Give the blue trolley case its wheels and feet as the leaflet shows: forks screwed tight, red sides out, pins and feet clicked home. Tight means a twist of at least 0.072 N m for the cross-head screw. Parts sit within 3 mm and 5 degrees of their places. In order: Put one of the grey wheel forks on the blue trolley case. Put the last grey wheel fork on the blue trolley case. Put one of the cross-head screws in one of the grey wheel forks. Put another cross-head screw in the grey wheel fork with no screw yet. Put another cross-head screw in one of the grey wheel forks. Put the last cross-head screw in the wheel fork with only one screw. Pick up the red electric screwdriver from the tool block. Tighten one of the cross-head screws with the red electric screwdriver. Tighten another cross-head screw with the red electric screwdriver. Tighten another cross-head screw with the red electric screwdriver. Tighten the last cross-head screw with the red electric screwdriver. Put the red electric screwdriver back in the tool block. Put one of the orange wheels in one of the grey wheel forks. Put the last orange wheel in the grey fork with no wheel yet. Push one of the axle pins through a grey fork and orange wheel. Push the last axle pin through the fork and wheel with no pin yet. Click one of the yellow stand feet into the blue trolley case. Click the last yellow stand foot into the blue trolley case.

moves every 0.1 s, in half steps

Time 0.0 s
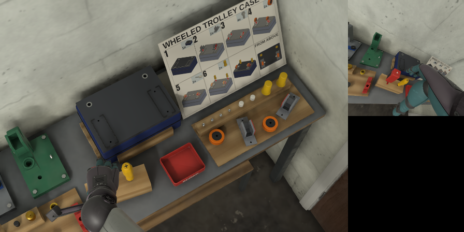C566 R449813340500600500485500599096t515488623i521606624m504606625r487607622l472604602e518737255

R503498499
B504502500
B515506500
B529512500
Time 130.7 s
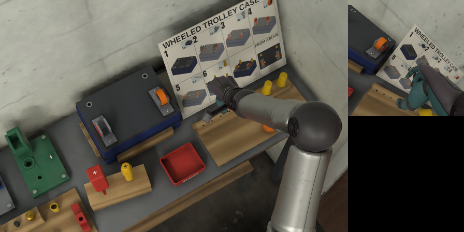C566 R531855422506599509457494590041t515508624i515586626m507544574r490540566l479539559e562733347

R615550482522512441500e347512503
R615554482519512442500
R615562482519510442500
R615566484517510445500
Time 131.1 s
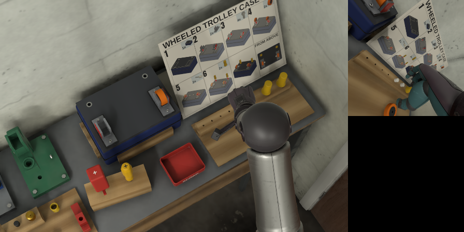C566 R552864420538590519462497593041t515508624i515586626m507544574r490540566l479539559e538737349

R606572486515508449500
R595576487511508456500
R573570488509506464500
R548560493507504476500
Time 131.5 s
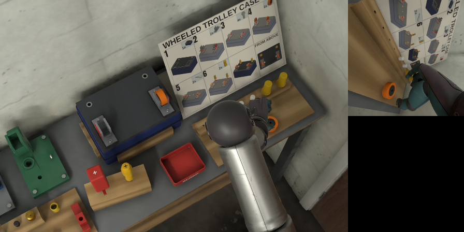C566 R569876418562575522466500594041t515508624i515586626m507544574r490540566l479539559e524753358

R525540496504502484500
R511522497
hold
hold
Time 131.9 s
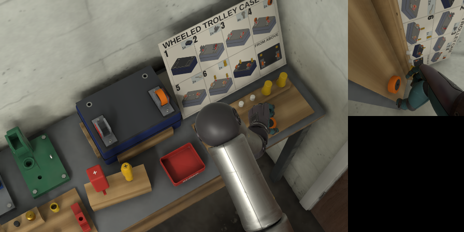C566 R572880417567571523467500594041t515508624i515586626m507544574r490540566l479539559e520761361

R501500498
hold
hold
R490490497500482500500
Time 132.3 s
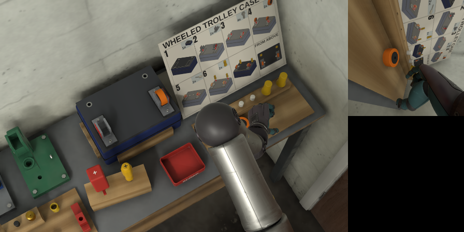C566 R572881417567570523467500594041t515508624i515586626m507544574r490540566l479539559e520761361

R480482495502464501500
R470478492502448501500
R465484492501442503500
R464490491499438502500
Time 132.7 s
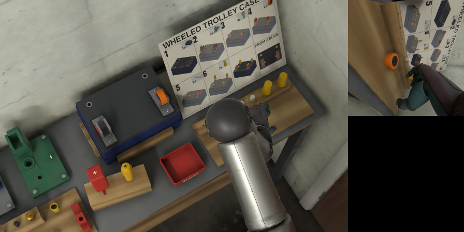C566 R568878417559570540444500583041t515508624i515586626m507544574r490540566l479539559e527757362

R466496490499436502500
R468498491500436500500
R470498492500436500500
R469500494499436502500
